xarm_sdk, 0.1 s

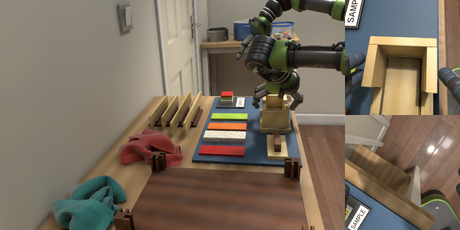R 632 -217 137, 24 2 -97, -47 -87 -13, 126, tips 0 -75 146, 12 74 147, -12 74 147. L 435 58 58, 36 -51 -78, -90 -41 -15, 88, tips 0 53 145, 12 -52 146, -12 -52 147. Base. Camera 81 967 427, 60 -71 -37, -78 -62 -9
right.set_servo_cartesian([632.4, -216.8, 137.4, -172.3, -11.4, -29.6])
right.set_gripper_position(850)
right.move_thumb(0.0, -74.8, 145.6)
right.move_index(11.5, 73.6, 146.7)
right.move_middle(-11.5, 73.6, 146.7)
left.set_servo_cartesian([434.8, 58.1, 58.4, -169.3, -37.6, -71.9])
left.set_gripper_position(590)
left.move_thumb(0.0, 52.8, 145.2)
left.move_index(11.5, -52.0, 146.4)
left.move_middle(-11.5, -51.7, 146.6)
base.move(0.0, 0.0, 0.0)

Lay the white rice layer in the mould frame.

right.set_servo_cartesian([632.3, -216.8, 137.5, -172.2, -11.4, -29.6])
left.set_servo_cartesian([434.9, 58.4, 66.9, -169.3, -37.6, -71.9])
left.set_gripper_position(594)
left.move_thumb(0.0, 53.1, 145.2)
left.move_index(11.5, -52.3, 146.4)
left.move_middle(-11.5, -52.3, 146.5)
base.move(-0.3, 0.2, 0.0)
